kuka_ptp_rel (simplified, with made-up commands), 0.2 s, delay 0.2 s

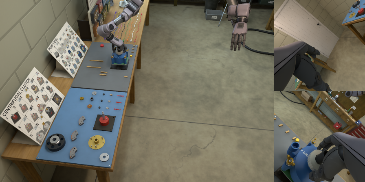R joints 25 30 62 60 -109 -118, 430 -435 136, 1 1 -100, -35 94 1, 64, tips 15 7 124, 24 86 126, 5 87 125, -11 40 66, -27 38 60. L joints 12 34 126 25 -82 1, 522 386 407, 26 20 -94, -95 24 -21, 96, tips 15 12 123, 26 -105 124, 5 -106 125, -16 -106 122, -40 -102 103. Torso joints 738. Base. Camera 1867 171 1213, -68 -22 -70, -30 95 0

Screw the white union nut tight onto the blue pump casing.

R: GRIP(55.8)
R: SET_thumb({thumb_x 0.0, thumb_y 3.7, thumb_z 0.0})
R: SET_index({index_x -1.0, index_y -6.9, index_z 0.0})
R: SET_middle({middle_x 0.0, middle_y -4.9, middle_z 0.0})
